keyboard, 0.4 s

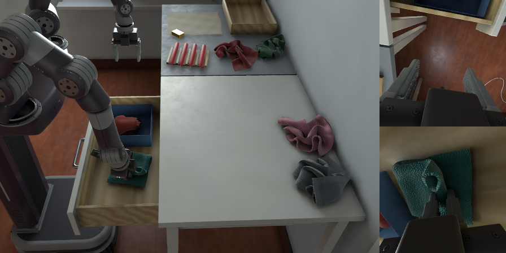R -202 984 830, 7 90 43, -13 44 -89, 17. L -241 780 1273, -2 100 -1, -100 -2 -3, 80. Base. Camera 1015, 1 67 74, 100 -2 0

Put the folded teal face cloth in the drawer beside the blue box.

R> a1 r9 s12 k2 z38
